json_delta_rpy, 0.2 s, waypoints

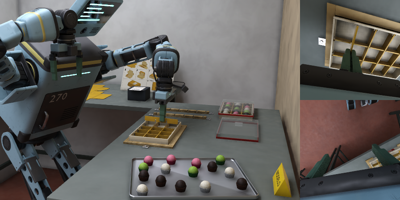R 319 -175 245, 0 0 -100, 0 100 0, 110. L 554 127 50, -4 -1 -100, 35 -94 0, 2. Base. Camera 1393 -1108 458, -58 79 -22, 81 59 1

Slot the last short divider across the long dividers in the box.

{"right": {"position": {"x": 0.4, "y": 0.7, "z": 0.0}}, "left": {"position": {"x": 0.2, "y": -0.1, "z": -4.9}, "rotation": {"roll": -0.1, "pitch": 0.0, "yaw": -0.7}, "grip": 0.03}}
